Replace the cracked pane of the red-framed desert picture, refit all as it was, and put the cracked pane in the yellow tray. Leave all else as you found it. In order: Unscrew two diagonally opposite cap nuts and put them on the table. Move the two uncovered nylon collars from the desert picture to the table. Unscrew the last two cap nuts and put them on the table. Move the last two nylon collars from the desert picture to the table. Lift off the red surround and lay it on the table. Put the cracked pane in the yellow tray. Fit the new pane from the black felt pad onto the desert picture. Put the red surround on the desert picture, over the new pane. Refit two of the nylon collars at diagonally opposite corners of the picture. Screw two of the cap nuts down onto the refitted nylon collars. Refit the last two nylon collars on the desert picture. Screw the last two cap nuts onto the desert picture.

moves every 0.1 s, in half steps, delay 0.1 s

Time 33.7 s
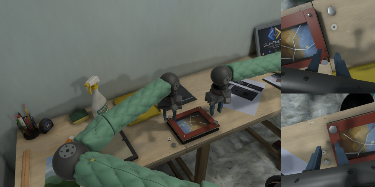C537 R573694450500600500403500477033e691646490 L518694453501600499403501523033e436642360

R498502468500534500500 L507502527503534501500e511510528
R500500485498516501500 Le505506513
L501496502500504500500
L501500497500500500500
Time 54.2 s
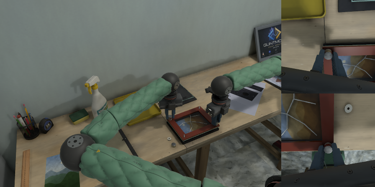C537 R573701444500600500576500565020e689652491 L519701459500600500597500523020e437642363

R501494497500386500500 L501494497500386500500
R501492497500388500500 L501492497500388500500e502496504
R501494497500422500500 L502492499500422500500
R502494499500466500500 L502494499500466500500
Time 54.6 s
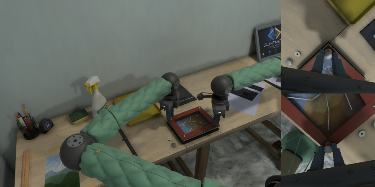C537 R573700444500600500504500600020e689652491 L519700458500600500549500587020e437641363

R502498499
hold
L502496499
hold
R502494499 L502492499
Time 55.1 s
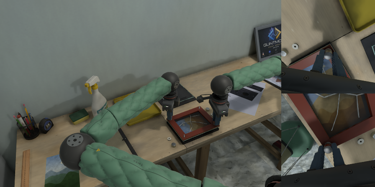C537 R573700444501600500489500599020e689652491 L519700459500600500535500594020e437641363

R502484499 L502484499
R504476500500504500500 L498478496500502500500
R514476503500512500500 L489476494500510500500
R530484509500524500500 L473482487500520500500
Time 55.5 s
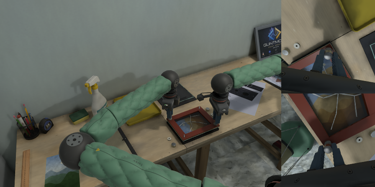C537 R574697444501600500493500600020e690651490 L518697458500600500538500592020e437640362

R549496519500536500500e561500490 L452496479500532500500
R557510522500544500500e570508486 L444510473500538500500
R546522518500548500500e557514487 L456524477500540500500
R528534510500548500500 L475534486501540502500
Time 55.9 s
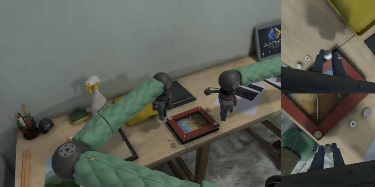C537 R583698448500600500519500598020e700650488 L509698454500600500557500582020e433641354

R513544505500548500500 L491544495501540502500
R504552500500546500500 L499550498500538500500
R500542500500536500500 L502542499500528500500
R501532497500524500500 L502530499500520500500
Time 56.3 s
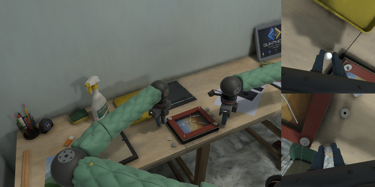C537 R585707450500600499551500586020e705655487 L507708453500600500578500563020e432645352

R501518497 L501518497
R501508497 L501508497
hold
L502498499
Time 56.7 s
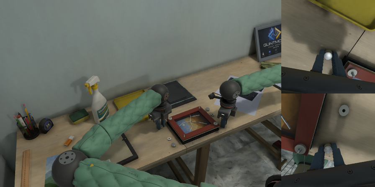C537 R585711449500600499556500583020e705658487 L507712453500600500582500558020e432648352

R502498499500502500500
hold
hold
R502498499500500500513 L502498499500502500513
Le504500509
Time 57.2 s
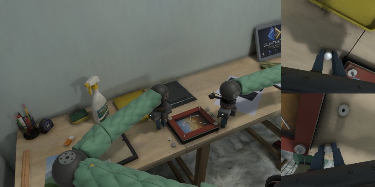C537 R585712449500600499557500582020e705659487 L507712453500600500582500558020e432648352

hold
hold
R501492497 L502492499
R501484497 L502484499
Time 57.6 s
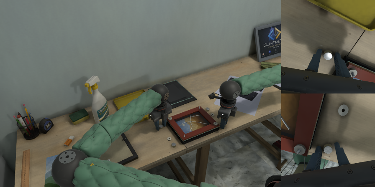C537 R585712449500600499557500582033e705659487 L507712453500600499582500557033e432647352

R501468497501504502500 L502468499500504500500
R502446499500516500500e499472503 L501446497500514500500
R497436499500532500500 L506436500500526500500e503478507
R487442495502548499500 L515440505500540500500e508476519
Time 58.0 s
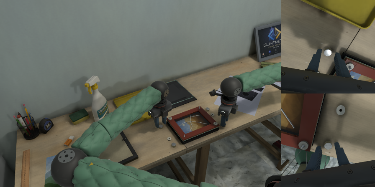C537 R585706449500600499561501579033e705655487 L507706453500600499584500554033e432645352

R473456487502560499500 L529456512500550500500e514482533
R452474479500564500500 L550474523501554502500
R445488477500562500500 L560488525500550500500
R457500481500548500500 L549498519500540500500
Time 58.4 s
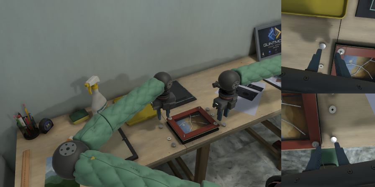C537 R579696447500600500587500548033e697649489 L512696456500600500597500523033e434641357

R476502488500532500500 L530502509500526500500
R491500493 L514498503500512500500
hold
hold
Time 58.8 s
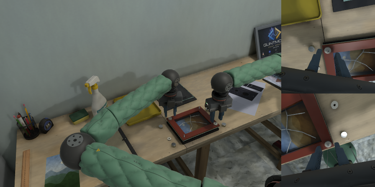C537 R573697444500600500597500525033e689649491 L519697459500600499600500502033e437641363

L502498499
R502502499 L501502497
R501510497 L500510496
R501518497 L500518496
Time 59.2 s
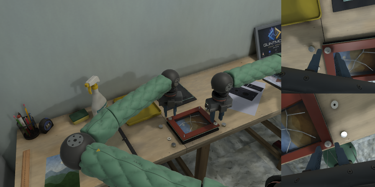C537 R573697444500600500597500525033e689650490 L519697459500600500600500502033e437641363

R501522497 L499522498
R501520497 L499522498
R502512499 L502514499
R502506499 L502506499
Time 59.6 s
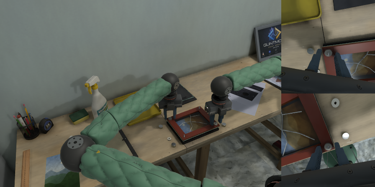C537 R573702444500600500597500525033e689653491 L519702458500600500600500502033e437644363

L502500499
hold
R502498499500502500467 L501498497502500499467
hold
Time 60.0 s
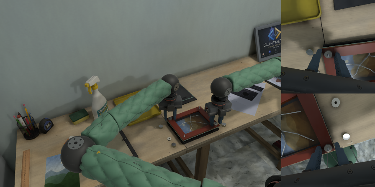C537 R573703444500600500597500525033e689653490 L519703458500600500600500502033e437644363

L502496499
hold
hold
hold
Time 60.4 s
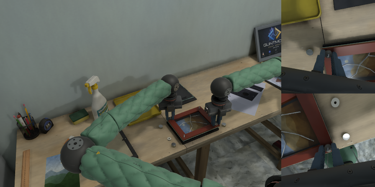C537 R573703444500600500597500524018e689653490 L519703458500600500600500502017e437645363

R501492497 L501492497
R501486497 L501486497501502502500e502494506
R501474497500508500500 L502474499501508502500e506486510
R503466501500516500500 L501466497500514500500
R507468512500526500500e511486500 L497468486498522501500
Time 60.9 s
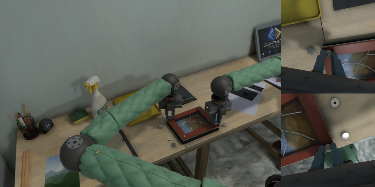C537 R573700444500600500597500523018e689651491 L519700458500600501600500500017e437642363

R515474526500534500500e526484496 L487472473500528500500
R529490551500538500500 L474490446500532500500
R539506568500540500500 L463508426500532500500
R533522560500538500500 L468522438500532500500
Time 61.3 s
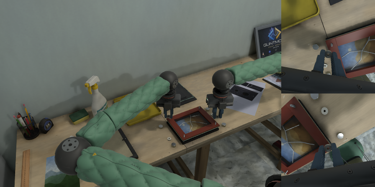C537 R576696450500600500600500500018e695648490 L516696452500600500598500480017e434640356

R522534538500538500500 L481532460498532501500
R512544519502538499500 L492544481498532501500
R505550507502538499500 L497552493500532500500
R502546499501530502500 L499544498500526500500
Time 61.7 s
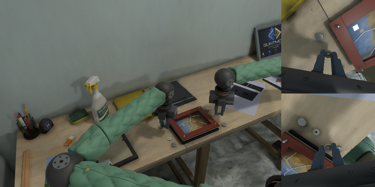C537 R581703460500600499596500471018e703653488 L511703443500600500591500458017e430645346

R501534497501522502500 L502534499500518500500
R501522497500512500500 L504520498
R501512497 L502510499
L502504499500500500500
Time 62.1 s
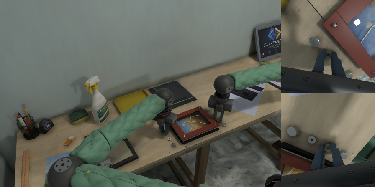C537 R581711460500600500590500456018e703657487 L511711443500600500584500446017e430649346

hold
hold
hold
R502498499500500500515 L502496499500500500516
hold
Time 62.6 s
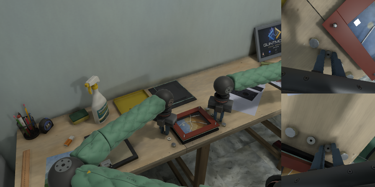C537 R581712460500600500590500456018e703658487 L511712443500600500584500446017e430650346

hold
L501498497
R500494500e496502502 L501494497e502496506
R500488500e499492503 L502488499
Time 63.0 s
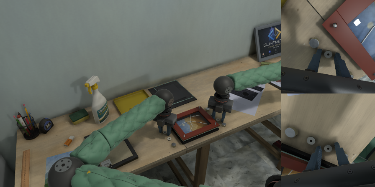C537 R581712460500600500590500455033e703658487 L511712443500600500584500446033e430650346

R501476497500504500500 L502474499500504500500
R501460497500510500500 L502460499501510502500
R501444497500518500500 L501446497501516502500
R502430499501526502500 L502432499500520500500e502474506
